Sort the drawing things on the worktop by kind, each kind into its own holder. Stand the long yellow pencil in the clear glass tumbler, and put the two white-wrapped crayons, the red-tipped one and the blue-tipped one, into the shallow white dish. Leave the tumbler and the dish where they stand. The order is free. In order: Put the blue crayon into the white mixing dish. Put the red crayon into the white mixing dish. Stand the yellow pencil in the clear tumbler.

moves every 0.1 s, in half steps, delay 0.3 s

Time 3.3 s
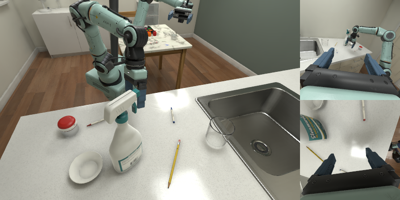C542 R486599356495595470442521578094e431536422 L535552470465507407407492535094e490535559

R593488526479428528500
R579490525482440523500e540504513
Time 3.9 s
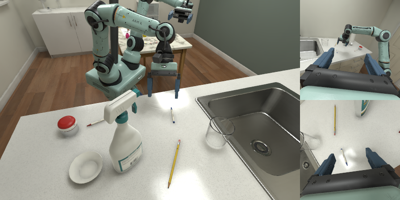C542 R513596361499586449401505510094e447539422 L535552470465507407407492535094e490536559

hold
hold
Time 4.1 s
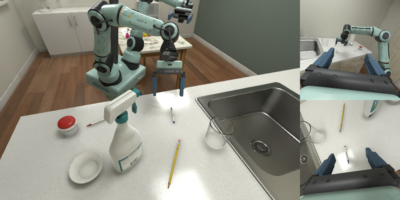C542 R517595362500584446400501501094e448539423 L535552470465507407407492535094e490536559

hold
hold
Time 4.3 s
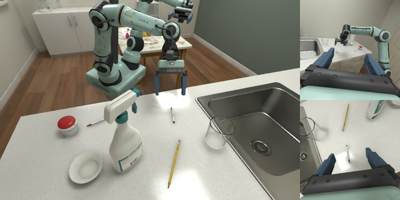C542 R518595363501584445400500498094e448539423 L535552470465507407407492535094e490536559

R501502498500500500485
R502510496499502502500
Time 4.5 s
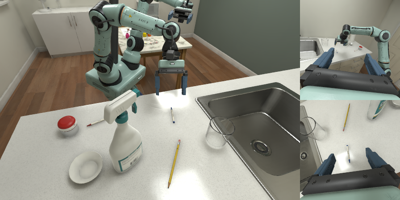C542 R518595363502584445400500497094e448539423 L535552470465507407407492535094e490536559

R506524492499502502462
R514550487
R521572481500500500481
